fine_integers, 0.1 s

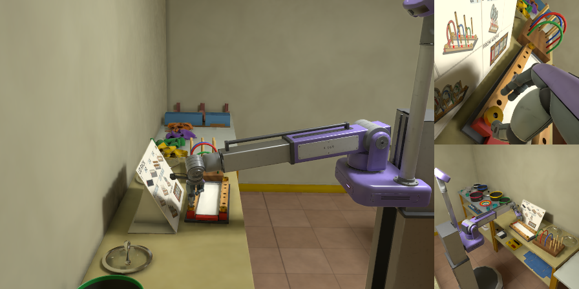R 777 32 921, 0 0 -100, 3 -100 0, 43, tips 14 18 121, 24 76 123, 6 77 123, -8 31 77, -18 31 68. Base. Camera 713 1623 1659, -2 -96 -29, -100 2 2
77740,3193,92101,31374,490,-66,4319,1422,1836,12139,2383,7643,12279,623,7666,12296,-837,3098,7692,-1773,3140,6760,0,0,0

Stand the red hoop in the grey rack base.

77050,-2264,94289,31362,628,-61,4293,1521,1837,12239,2389,7649,12276,625,7716,12272,-840,3136,7821,-1773,3240,7060,-11,1,0
